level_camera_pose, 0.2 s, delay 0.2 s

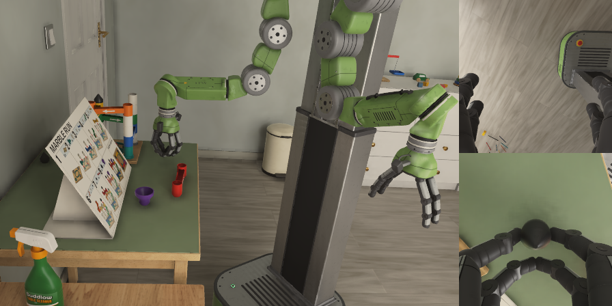R -183 641 1377, -1 100 0, 91 1 -41, 26, tips 19 -21 146, 18 22 146, -18 5 140, -18 -5 140. L 464 476 839, 0 100 0, -57 0 83, 126, tips 18 74 147, 18 -74 147, -18 -74 147, -18 74 147. Base. Camera 688, 4 41 91, 100 -9 0
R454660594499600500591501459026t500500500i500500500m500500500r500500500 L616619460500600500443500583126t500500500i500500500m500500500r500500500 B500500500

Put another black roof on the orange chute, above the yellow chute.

R445634592500600500591500459012t500533482i500454472m500473482r500527482
